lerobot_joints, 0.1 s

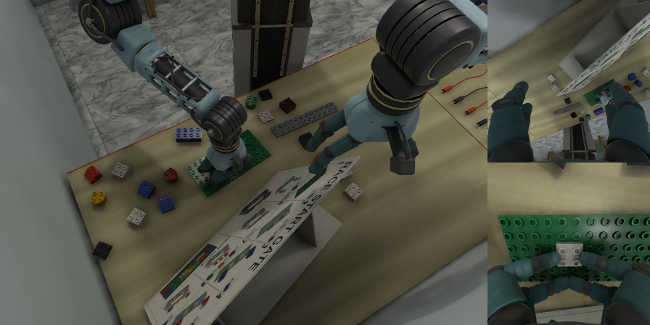R joints 4 29 -50 99 22 -80 -75, 306 -137 1, -1 -1 -100, -55 83 0, 20, tips 19 -17 107, 19 19 107, -19 5 107, -19 -5 107. L joints 74 25 -71 96 -103 103 -23, 460 61 331, 0 0 -100, -2 -100 0, 112, tips 19 66 131, 19 -66 131, -19 -66 131, -19 66 131. Torso joints 842. Base. Camera 716 -125 792, -48 3 -88, 6 100 0
{"right_j1.pos": 4.1, "right_j2.pos": 28.8, "right_j3.pos": -49.9, "right_j4.pos": 99.1, "right_j5.pos": 21.8, "right_j6.pos": -80.5, "right_j7.pos": -74.8, "right_grip.pos": 18, "right_thumb_x.pos": 18.6, "right_thumb_y.pos": -17.0, "right_thumb_z.pos": 106.8, "right_index_x.pos": 18.6, "right_index_y.pos": 19.3, "right_index_z.pos": 106.6, "right_middle_x.pos": -18.6, "right_middle_y.pos": 5.3, "right_middle_z.pos": 106.9, "right_ring_x.pos": -18.6, "right_ring_y.pos": -5.5, "right_ring_z.pos": 107.0, "left_j1.pos": 74.2, "left_j2.pos": 24.5, "left_j3.pos": -71.1, "left_j4.pos": 96.3, "left_j5.pos": -103.3, "left_j6.pos": 103.4, "left_j7.pos": -23.1, "left_grip.pos": 100, "left_thumb_x.pos": 18.6, "left_thumb_y.pos": 66.1, "left_thumb_z.pos": 131.0, "left_index_x.pos": 18.6, "left_index_y.pos": -66.1, "left_index_z.pos": 131.0, "left_middle_x.pos": -18.6, "left_middle_y.pos": -66.1, "left_middle_z.pos": 131.0, "left_ring_x.pos": -18.6, "left_ring_y.pos": 66.2, "left_ring_z.pos": 131.0, "t1.pos": 841.8, "forward.pos": 0.0, "left.pos": 0.0, "turn_left.pos": 0.0}

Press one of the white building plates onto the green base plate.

{"right_j1.pos": 4.0, "right_j2.pos": 28.5, "right_j3.pos": -50.1, "right_j4.pos": 97.7, "right_j5.pos": 21.6, "right_j6.pos": -79.0, "right_j7.pos": -75.0, "right_grip.pos": 4, "right_thumb_x.pos": 18.6, "right_thumb_y.pos": -11.0, "right_thumb_z.pos": 104.8, "right_index_x.pos": 18.6, "right_index_y.pos": 10.2, "right_index_z.pos": 102.7, "right_middle_x.pos": -18.6, "right_middle_y.pos": -0.4, "right_middle_z.pos": 102.7, "right_ring_x.pos": -18.6, "right_ring_y.pos": 0.3, "right_ring_z.pos": 102.7, "left_j1.pos": 74.4, "left_j2.pos": 24.3, "left_j3.pos": -71.1, "left_j4.pos": 95.6, "left_j5.pos": -103.2, "left_j6.pos": 103.5, "left_j7.pos": -23.4, "left_grip.pos": 100, "left_thumb_x.pos": 18.6, "left_thumb_y.pos": 66.1, "left_thumb_z.pos": 131.0, "left_index_x.pos": 18.6, "left_index_y.pos": -66.1, "left_index_z.pos": 131.0, "left_middle_x.pos": -18.6, "left_middle_y.pos": -66.1, "left_middle_z.pos": 131.0, "left_ring_x.pos": -18.6, "left_ring_y.pos": 66.2, "left_ring_z.pos": 131.0, "t1.pos": 840.3, "forward.pos": 0.0, "left.pos": 0.0, "turn_left.pos": 0.0}
